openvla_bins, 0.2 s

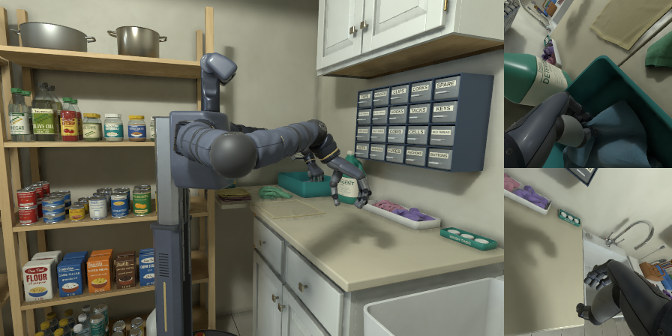R 272 97 822, -1 99 13, 99 3 -12, 40, tips 15 19 124, 21 74 125, 4 75 125, -13 75 122, -28 77 109. L 368 108 1709, 8 94 33, -36 -28 89, 3, tips 16 -34 125, 22 -53 127, 2 -51 127, -13 -48 122, -28 -50 110. Base. Camera 1286, 1 -99 -13

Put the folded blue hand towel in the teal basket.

128 128 128 128 128 128 107 128 128 128 128 128 128 128 128 128 128 128 128 128 128 128 128 128 129 125 130 127 39 126 155 136 129 105 132 128 110 130 127 115 128 129 117 128 128 128 128
